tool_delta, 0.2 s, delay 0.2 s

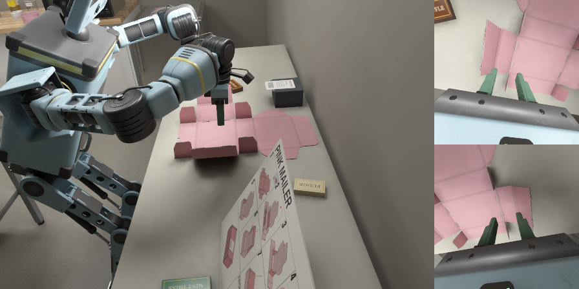R -37 530 904, -5 100 0, 0 0 -100, 40. L -104 532 1186, 18 98 0, 0 0 -100, 40. Base. Camera 1537, -5 57 82, 100 9 0

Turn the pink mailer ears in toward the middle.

R557483506500491500500 L441516500499532500500 B500500500
